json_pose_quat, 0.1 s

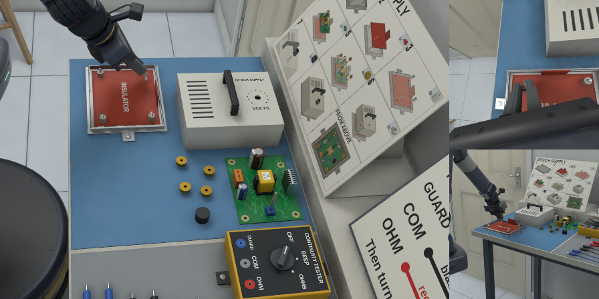R 466 90 48, 50 31 -81, 53 -85 0, 11. Base. Camera 654 -847 886, 1 67 -74, 98 12 13
{"arm": {"position": [0.466, 0.090, 0.048], "rotation": [0.085, -0.914, -0.263, -0.296], "gripper": 0.011}, "base": [0.000, 0.000, 0.000]}

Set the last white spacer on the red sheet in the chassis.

{"arm": {"position": [0.468, 0.091, 0.047], "rotation": [0.086, -0.914, -0.264, -0.296], "gripper": 0.000}}
